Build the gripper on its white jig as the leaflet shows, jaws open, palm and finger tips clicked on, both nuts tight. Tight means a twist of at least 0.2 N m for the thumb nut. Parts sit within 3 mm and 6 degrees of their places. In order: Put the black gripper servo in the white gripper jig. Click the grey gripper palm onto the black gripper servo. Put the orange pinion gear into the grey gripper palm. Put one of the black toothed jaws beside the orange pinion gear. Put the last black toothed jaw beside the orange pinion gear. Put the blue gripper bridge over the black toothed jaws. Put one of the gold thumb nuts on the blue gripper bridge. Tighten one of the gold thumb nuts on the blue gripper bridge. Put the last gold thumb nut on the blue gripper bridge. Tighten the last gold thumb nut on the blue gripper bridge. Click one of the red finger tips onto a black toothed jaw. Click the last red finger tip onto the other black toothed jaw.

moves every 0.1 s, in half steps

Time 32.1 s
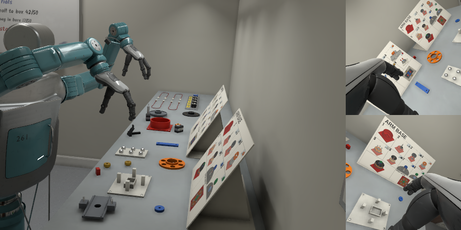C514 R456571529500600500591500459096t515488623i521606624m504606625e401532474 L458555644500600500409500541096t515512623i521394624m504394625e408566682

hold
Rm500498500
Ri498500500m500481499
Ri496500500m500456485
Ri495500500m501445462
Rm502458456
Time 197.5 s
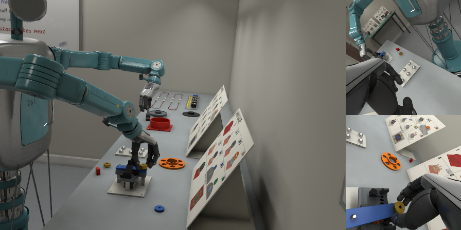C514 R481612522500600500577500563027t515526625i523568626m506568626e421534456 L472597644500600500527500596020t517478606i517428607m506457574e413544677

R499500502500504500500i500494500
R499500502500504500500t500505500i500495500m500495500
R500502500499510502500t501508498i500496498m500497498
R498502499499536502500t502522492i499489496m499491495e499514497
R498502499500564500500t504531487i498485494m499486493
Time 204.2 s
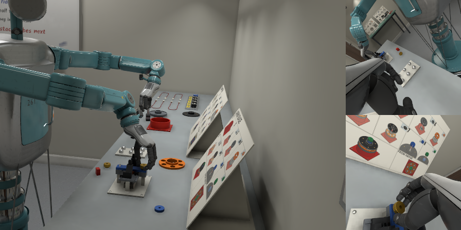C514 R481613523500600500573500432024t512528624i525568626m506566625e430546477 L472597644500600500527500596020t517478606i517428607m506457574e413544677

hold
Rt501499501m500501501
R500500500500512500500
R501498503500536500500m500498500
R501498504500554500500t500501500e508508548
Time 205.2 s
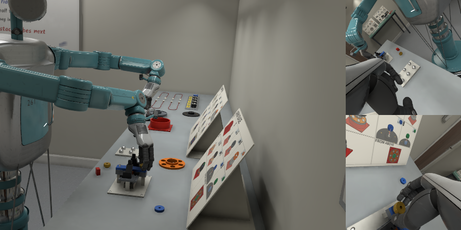C514 R481613523499600500537500407028t515525624i524569626m506568625e432549488 L472597644500600500527500596020t517478606i517428607m506457574e413544677

hold
R500500500
Rt500505500i499494500m500495500
hold
R499500497t500505500i500494500m500495500
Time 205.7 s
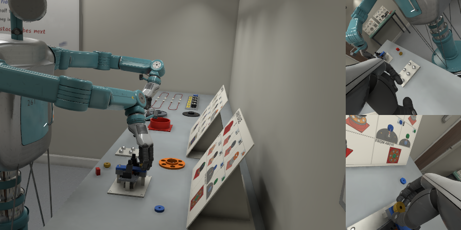C514 R481613523500600500537500407021t515529625i524565626m506565625e432549488 L472597644500600500527500596020t517478606i517428607m506457574e413544677

R498500499t500502500i500498500m500501500
Rt501514495i499492497m500494497
Rt503529488i498485494m499487494
R500500500500502500500t503530488i497484494m499485494
R500500500500506500500t503527490i497485495m499487495
R500500500500512500500
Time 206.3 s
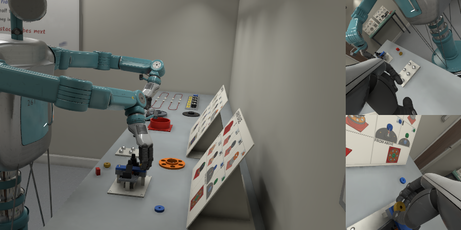C514 R481613523500600500536500407016t515531624i524563625m506563625e432549488 L472597644500600500527500596020t517478606i517428607m506457574e413544677

R500500500500518500500m500488495
R500500500500522500500t503526490i498486495
R500500500500522500500t503524490m500489495
R500500500498522499500t504523491i498487495
R500500500500522500500t505526490i497487495m500488495
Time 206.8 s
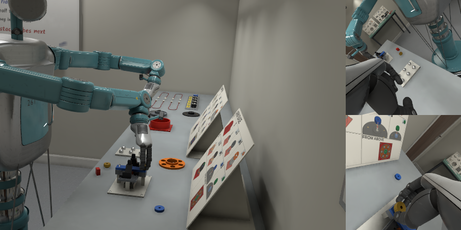C514 R481613523500600500518500402016t512531624i524562625m506564625e432550493 L472597644500600500527500596020t517478606i517428607m506457574e413544677

R499500502500520500500t506527489i497486495m500487494
R498500499500518500500t508530487i497484494m500484493
R497500501500518500500t509532486
R499500502500520500500t509531486
R499500502500520500500t510531487
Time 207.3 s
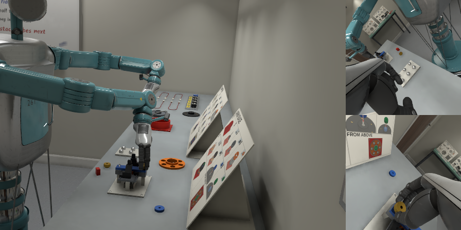C514 R481613523500600500500500400015t511532623i525561625m507564625e432552498 L472597644500600500527500596020t517478606i517428607m506457574e413544677

R497500501500520500500t511529488i496485495
R497500501500520500500t512528489i496486495m498484493
R499500502500520500500t512527489i496487495m498485493
R499500502500518500500t513525491i497488496m498486494
R497500501500520500500t513523491i497489496
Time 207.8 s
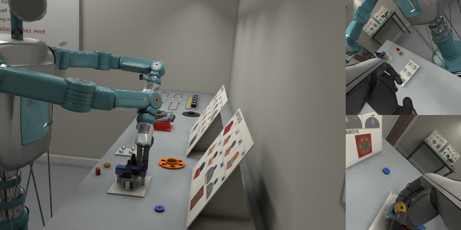C514 R481613523500600500483500401016t510532623i524561625m506565625e431552503 L472597644500600500527500596020t517478606i517428607m506457574e413544677

R497500501500516500500
Rt513523492m500487495
hold
Rt513525490i497486495m500486494
hold
Rt507513496i498492497m500493497
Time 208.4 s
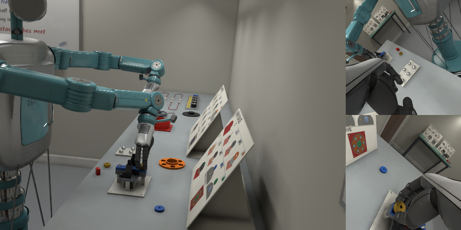C514 R481613523500600500477500403016t511532623i525562625m506564625e431553505 L472597644500600500527500596020t517478606i517428607m506457574e413544677

Rt499500500i499500500m500501500
Rt500499500i499501500
Rt500498500i499502500m500502500
Rt501498500i500502500m500502500
Rt501498500i500502500m500503500
Rt501497500i500503500
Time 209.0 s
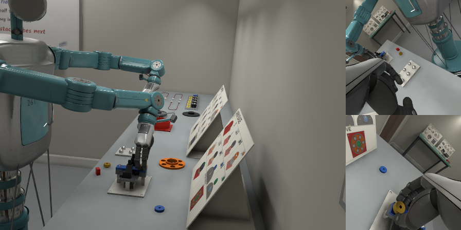C514 R481613523500600500477500403024t511528624i525566626m506568625e431553505 L472597644500600500527500596020t517478606i517428607m506457574e413544677

Rm500501500
Rt502498500
Rt503499501i499501500
R500500500500486500500i499500500e502490484
R500498500500458500500
R501498498500436500500t501500500
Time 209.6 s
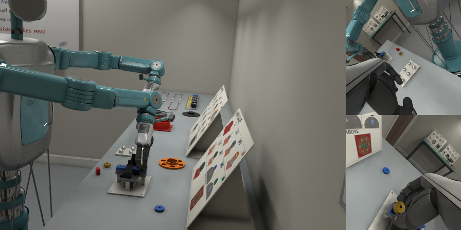C514 R481612523500600500490500400027t514526625i524568626m506568625e431551501 L472597645500600500527500596020t517478606i517428607m506457574e413544677

R499502497500430500500t501500500
R498502499502444501500
R500502500502472501500
R500500500
hold
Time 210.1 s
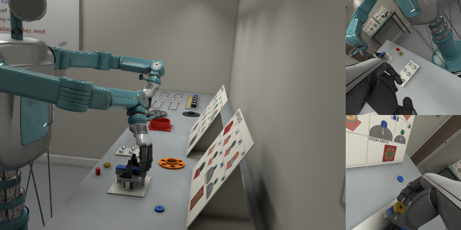C514 R481613523500600500529500404027t515526625i524568626m506568625e432550490 L472597644500600500527500596020t517478606i517428607m506457574e413544677

hold
Rt500506500i500494500m500495500
hold
Ri500494500m500495500
Rt500501500i500498500m501500500
R500500500500502500500t502516495i499492497m500494497
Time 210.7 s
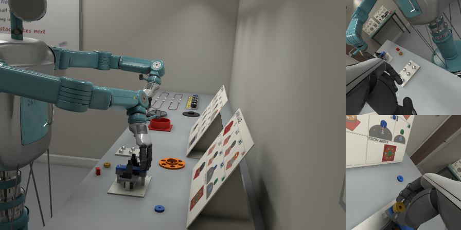C514 R481613523500600500528500404020t515529625i524564626m506564626e432550490 L472597644500600500527500596020t517478606i517428607m506457574e413544677

Rt504530488i497485494m500487494
R500500500500504500500t504535484i497482493m499484493
R500500500500508500500t504534484i497481493m499484493
R500500500500514500500t504535483i497480492m499484492
R502500501500520500500t504534484i496481493
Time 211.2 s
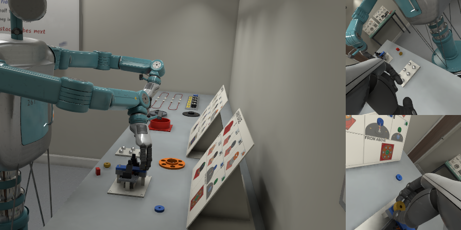C514 R481613523500600500522500402016t515532624i525563625m506563625e432550492 L472597644500600500527500596020t517478606i517428607m506457574e413544677

R502500501500524500500t504532485i496482493m499485493
R500500500500524500500t505529487i497483494m499486494
R500500500500522500500t506525490i498486495m500488495
R498500499500520500500t507523491
R498500499500518500500i497487496
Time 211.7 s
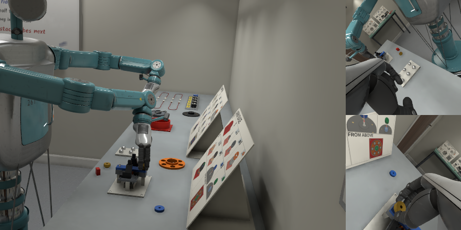C514 R481613523500600500501500400016t512532624i525562625m506564625e431552497 L472597644500600500527500596020t517478606i517428607m506457574e413544677

R500500500500518500500t507523492i497488496m500489496
R500500500499520502500e500496523
R500500500500520500500t509522492m499489495
R500500500500520500500
R500500500500518500500
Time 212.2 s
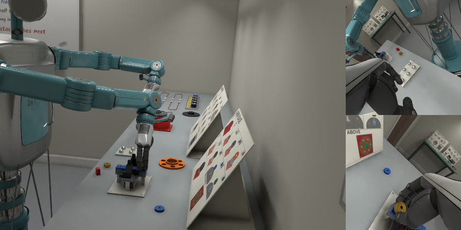C514 R481613523500600500484500401016t510532624i524562625m506565625e431552502 L472597644500600500527500596020t517478606i517428607m506457574e413544677

R497500501500512500500t511525491m500487495
R497500501t512527489i497487495m500485494
hold
Rt513527489
Rt510521493i498490497m499488496
Rt504507498i499497499m499496499
Rt500499500i500501500m500501500
Rt500499500i500501500
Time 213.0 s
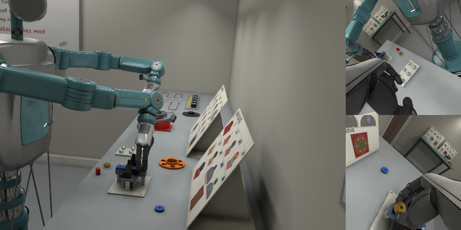C514 R481613523500600500480500402018t510531624i525563625m506566626e431552504 L472597644500600500527500596020t517478606i517428607m506457574e413544677

Rt500498500i500502500m500502500
Rt501498500i499502500m500502500
Rt501496500i499503500m500504500
Rm500502500
Rt500498500m500499500
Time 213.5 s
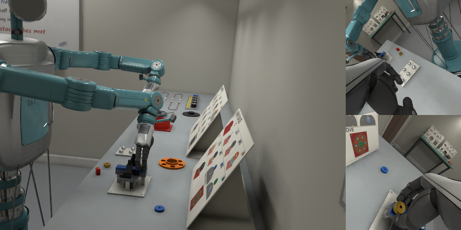C514 R481613523500600500479500402026t510527624i524567625m507570625e431552504 L472597644500600500527500596020t517478606i517428607m506457574e413544677

Rt502499500i500501500m500498500
R500494500t503499501m500499500
R500470500t504499501
R500446500500498500500
R498438499500488500500t502500500e506458477
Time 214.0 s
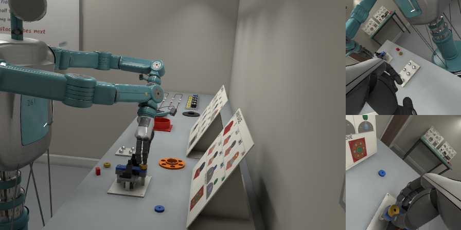C514 R481605523500600500481500402028t514525625i524568625m507568625e432549502 L472597644500600500527500596020t517478606i517428607m506457574e413544677

R494446500500472500500e507452464
R489466500500446500500e506442447
R485484501499424502500e500438434
R481494500499412502500e495450426
R478498501499406502500e488460421 L500498500
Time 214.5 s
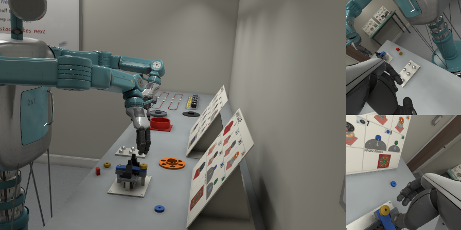C514 R478599523500600500541499409028t515525624i524568625m507568625e432535487 L472597644500600500527500596020t517478606i517428607m506457574e413544677

R478500501502404501500
R480500501502404501500
R480504503501406503500
R482504504500410500500
R482510502500428500500
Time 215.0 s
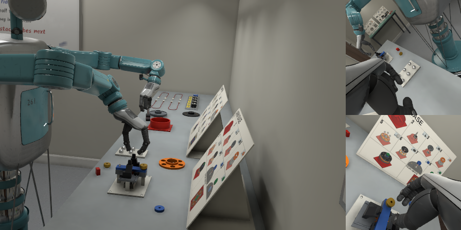C514 R472599524501600499596499471028t515525624i524568625m507568625e426530466 L472597644500600500527500596020t517478606i517428607m506457574e413544677

R487514500502448501500
R494510500502472501500
R498504499
hold
hold
R500518500499500502500t500503500i500497500m500497500
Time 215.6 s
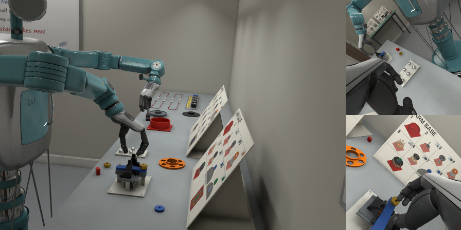C514 R471601524500600500599500489028t515525624i524568625m507568625e423531460 L472597644500600500527500596020t517478606i517428607m506457574e413544677

R500536500t500509500i500495500m500491500
R500540500t500511500i500494500m500492500
R500536500t500505500i500494500
R500528500t500504500i500494500m500496500
R500522500t501504499i499497499m500496499
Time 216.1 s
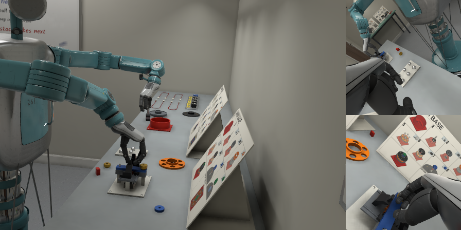C514 R471610524499600500599501489010t515534625i524560626m507559626e424537461 L472597644500600500527500596020t517478606i517428607m506457574e413544677

R500512500t502516494i498493497m499491496
Rt500503499i499497499m499498499
Rt501509497i499494499m499496498
Rt501512495i499492498m500494498
Rt502514494m500494497
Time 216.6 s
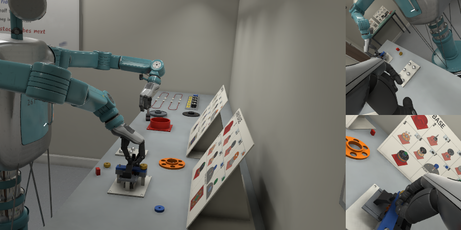C514 R471612524500600500599500489000t516545621i523554624m506552623e424538461 L472597644500600500527500596020t517478606i517428607m506457574e413544677

R500504500t499492503i501504501m501505502
R500510500e501500503
R500512500e502500505
R500510500m500502501
R500512500
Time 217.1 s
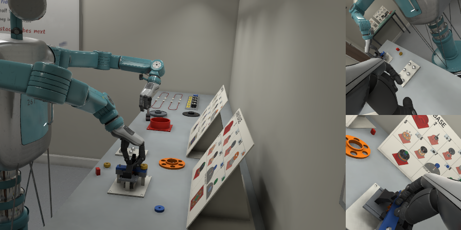C514 R471613524500600500599500489003t515538624i524557625m507556624e424538462 L472597644500600500527500596020t517478606i517428607m506457574e413544677

R500516500t500498500
R501520498t501497501m500503502
R499524497
R499530497m500504502
R499532497t502497501m500505502
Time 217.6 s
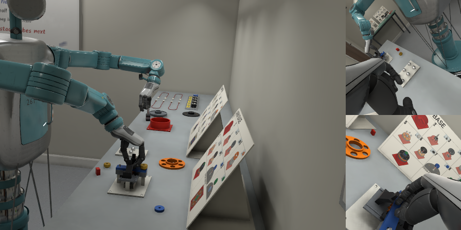C514 R471613524501600500599499489003t514538624i524557625m506555625e424539462 L471596644500600500527500596020t517478606i517428607m506457574e413544677

R499534497t502496501
R503502499499500502500i500500501
Rm501506502 L504502499
R503504499t502496501
hold
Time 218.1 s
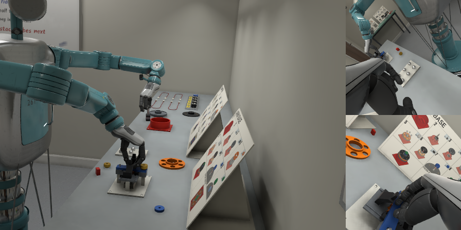C514 R471613524500600500599500489006t516535624i524557626m506556625e424539461 L472597644500600500527500596020t517478606i517428607m506457574e413544677

Rt501498501
Rt500499501
R501490498t500493500i500506499m500512501
R501464498t500486500i501514499m500519500
R496434505t499485499i500515499m500523499e496458494
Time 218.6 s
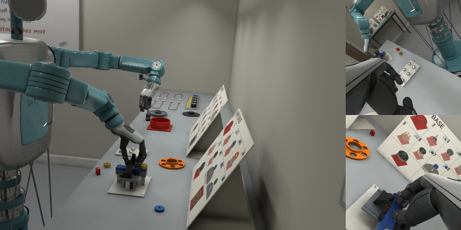C514 R471610524500600500599500489020t516529625i524562625m507567626e424537461 L472597644500600500527500596020t517478606i517428607m506457574e413544677

R486412516t499491499i500510500m500509499e497444503
R465418538t499497500m500499500
R440450567499498502500
R422482587t500501500m500496500
R417498593498498499500e531494586
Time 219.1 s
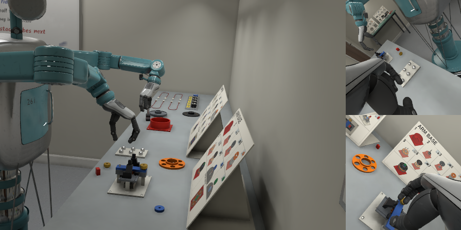C514 R459594537500600500599500490037t515521625i524572625m506573625e427528468 L472597644500600500527500596020t517478606i517428607m506457574e413543676

R419518590498496499500e529504591
R424546581e524528592
R440568566e518548579
R464578542502498501500e509554557
R480576520e504548536
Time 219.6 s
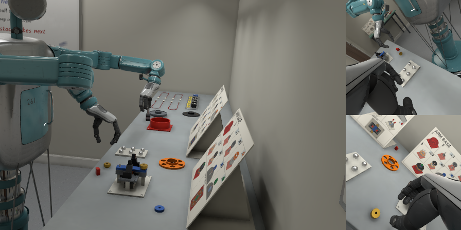C514 R442606556500600499600500492036t515521624i524572625m507573625e432536490 L472597645500600500527500596020t517478606i517428607m506457574e413544676

R490562509
R497540503500500500500
R500518500
hold
hold
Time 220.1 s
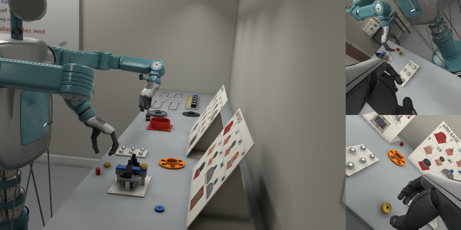C514 R441616557500600500600500492036t515521624i524572625m507573625e433542493 L472597644500600500527500596020t517478606i517428607m506457574e413544677

R507522505
R515544512
R515552512
R510546508
R503538503
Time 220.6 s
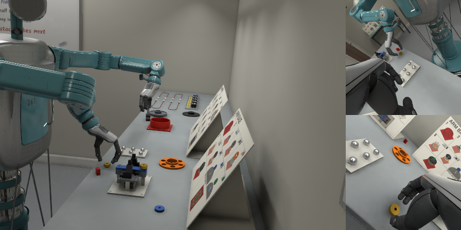C514 R443625559500600499600500492036t515521624i524572625m507573625e432548496 L472597644500600500527500596020t517478606i517428607m506457574e413544677

R499528502
R500514500
R500504500
hold
hold
Rt500505500i500495500m500495500
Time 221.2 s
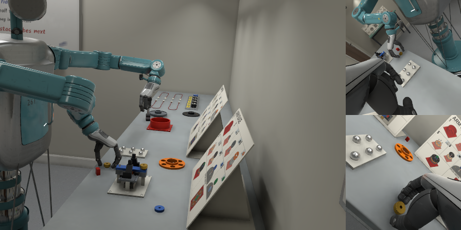C514 R443629559500600500600500492036t515521624i524572625m507572625e432551496 L472597644500600500527500596020t517478606i517428607m506457574e413544677

Rt500510500i500490500m500489500
Rt500509499i500496500m500496499
Rt499500500m500499500
Rt500498500i500497500m500499500
Rt501512497i499492498m500492498
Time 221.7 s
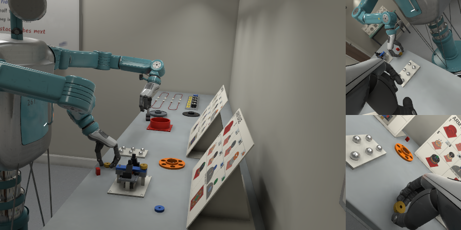C514 R444629559500600500600500492023t515527624i524565625m507566625e432551496 L472597644500600500527500596020t517478606i517428607m506457574e413544677

Rt503528490i498485496m499486495
Rt505538482i497482493m499482491
R500486500t504536483i497482493
R500458500i497480492m499481491
R502426490
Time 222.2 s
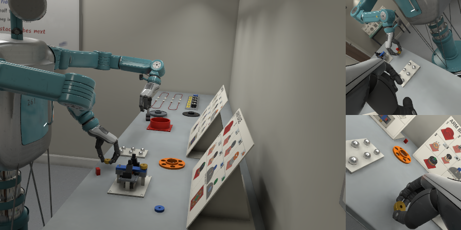C514 R443623559500600500600500492016t515532623i524563625m507563624e432549495 L472597644500600500527500596020t517478606i517428607m506457574e413544677

R499402472t504533485i497482493m499483492
R497402444t503530487i497484494m499485493
R496418411t503526489i497486495m499486494e487438402
R497446408499488502500t503524491i498487496m499488495e475446391
R497472433499466502500t502522492i498488496m499489496e469462397
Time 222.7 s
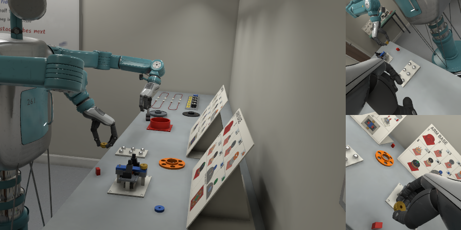C514 R443603541500600500600500499016t515532624i524563625m506563625e430534475 L472597644500600500527500596020t517478606i517428607m506457574e413543676

R497490456499442502500t502521493i498489496e462474405
R498496471500424500500t502519493m500490496e454476405
R500498477500412500500i498490497e448474413
R498498476499404502500t502520493e447466428
R499498478501414503500t503524491i498488496m500488495e458460453
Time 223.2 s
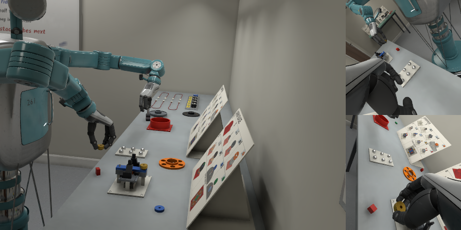C514 R442602534500600499574501567017t515531624i524563625m506563625e417526452 L472597644500600500527500596020t517478606i517428607m506457574e413544677

R501496485504434501500t503526490i498486495m499487494e473458480
R502498490502448501500
R500498489500454500500e496436524
R500498489500456500500e501432539
R503498491500462500500e500470517
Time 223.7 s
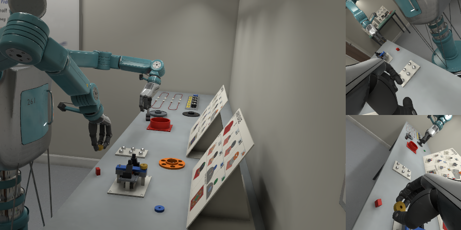C514 R442601531500600499536501593016t515531624i524563625m505563625e414512453 L472597645500600500527500596020t517478606i517428607m506457574e413543676

R505498493500466500500e498526482
R498500493500466500500e496564463
R499500491500466500500
R499498491500468500500t503525491i497487496m500488495e495562473
R497498490502460501500e499570480
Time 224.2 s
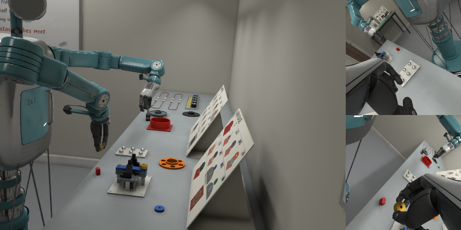C514 R442601529500600499506501600016t515531624i524563625m506563625e413524447 L472597645500600500527500596020t517478606i517428607m506457574e413544677

R499500485500436500500e510570497
R499500478500412500500t502523492i498488496m500489496e523554519
R499496478500402500500t502521493m500490496e534534540
R499496478500400500500t502520493i498489496e537520550
R499498478500402500500t502519493m500491496e539512557
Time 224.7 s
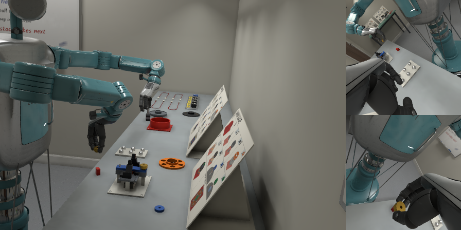C514 R442600523500600500432500573017t515531624i523563625m506563625e418536452 L472597644500600500527500596020t517478606i517428607m506457574e413544677

R499498478499402502500t502518494i498490497e538504560
R500498477498400499500t502519493i499489496m500490496e535500562
R500496477498400499500t502522492i499488496m500489496e531486562
R500498477498402499500e525480556
R500498477498402499500t502523492m500489495e520482550
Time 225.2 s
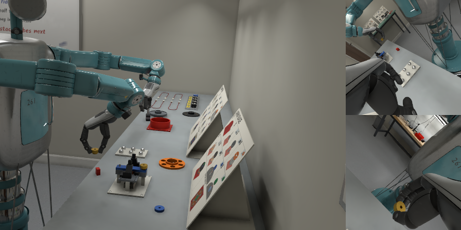C514 R441600517499600501400499492017t514531624i525562625m506563625e427536466 L472597644500600500527500596020t517478606i517428607m506457574e413544677

R500498477499404497500i497488496e514488537
R501496479499410497500e509480529
R500498483499424497500t503521492i497489496e504466523
R500498487498442499500e502468518
R501500492498470499500
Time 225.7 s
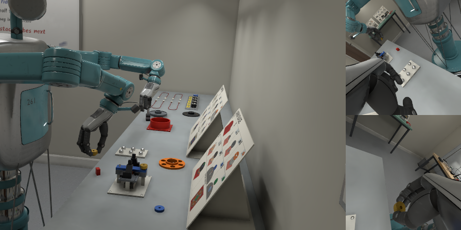C514 R441599513499600500428499431017t515531624i523563625m507563625e429530473 L472597644500600500527500596020t517478606i517428607m506457574e413544677

Rt503524491i498488496
Rt503525490i498487495m499488495
Rt503526490
B502501500
Ri498486495 B509508499
